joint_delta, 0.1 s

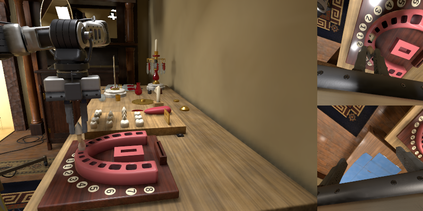R joints 120 28 -94 98 -62 96 -109, 395 -82 287, 0 0 -100, 0 100 0, 110. L joints 101 51 -102 113 95 -84 17, 407 198 121, 0 0 -100, 69 72 0, 16. Torso joints 424. Base. Camera 779 -109 298, -44 86 -26, 89 46 1

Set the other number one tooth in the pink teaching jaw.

L465498486500464530505484
